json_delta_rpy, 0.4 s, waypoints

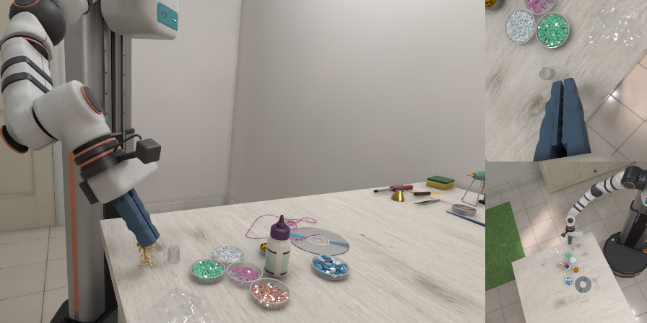R 350 -461 53, 51 11 -85, 14 -99 -5, 2. Camera 583 -837 268, -24 95 -21, 96 26 8

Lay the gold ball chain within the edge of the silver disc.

{"arm": {"position": {"x": 40.0, "y": -6.7, "z": 112.2}, "rotation": {"roll": 7.5, "pitch": 3.0, "yaw": -19.1}, "grip": 0.00}}
